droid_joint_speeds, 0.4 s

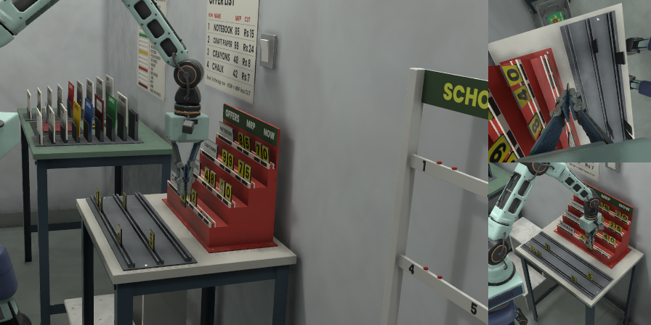R joints -21 43 -18 103 19 38 -115, 519 58 116, -1 -1 -100, -96 -29 1, 3. Torso joints 433. Base. Camera 509 -1495 572, 10 97 -24, 99 -9 5

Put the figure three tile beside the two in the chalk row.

[0.11, 0.21, -0.03, -0.41, 0.02, 0.21, -0.05, 1.00, 0.000, 0.000, 0.000, 0.000]
